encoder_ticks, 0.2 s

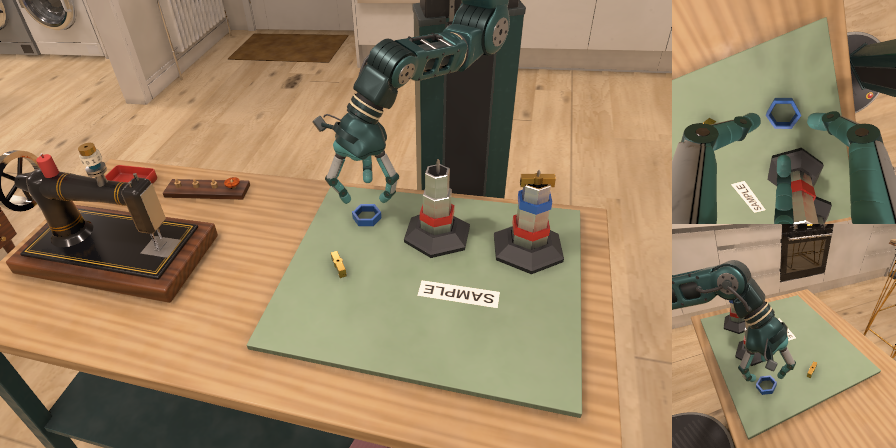R joints 46 -1 105 -15 -68 -156, 309 -273 85, 0 2 -100, -37 93 2, 63, tips 0 -40 152, 35 20 152, -34 20 152. Torso joints 795. Base. Camera 1161 -284 713, -77 -5 -64, 3 99 -11
2571,2040,3240,1878,1277,270,63,0,-40,152,35,20,152,-34,20,152,795,0,0,2048

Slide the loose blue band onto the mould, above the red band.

2575,2036,3190,1868,1332,287,64,0,-40,152,34,20,152,-34,20,152,795,0,0,2048
